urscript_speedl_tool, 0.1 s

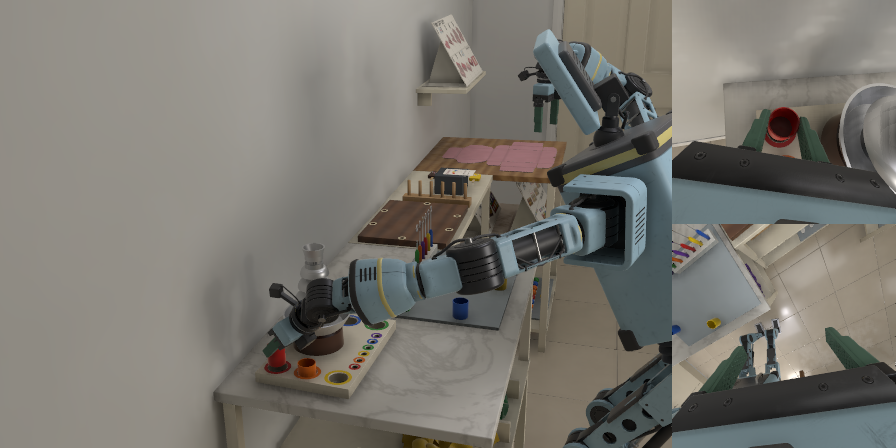R 591 480 2138, 0 100 -1, 58 1 81, 110. L -161 798 1452, -53 72 45, 64 -1 77, 38. Base. Camera 1676, -1 34 94, 100 4 0

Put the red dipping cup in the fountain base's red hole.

speedl(in_tool([0.000, 0.000, 0.000, 0.00, 0.00, 0.00]), a=5) # right
rq_move(0) # right
speedl(in_tool([-0.023, 0.000, 0.018, 0.03, -0.01, 0.03]), a=5) # left
rq_move(177) # left
set_base([0.000, 0.000, 0.00])
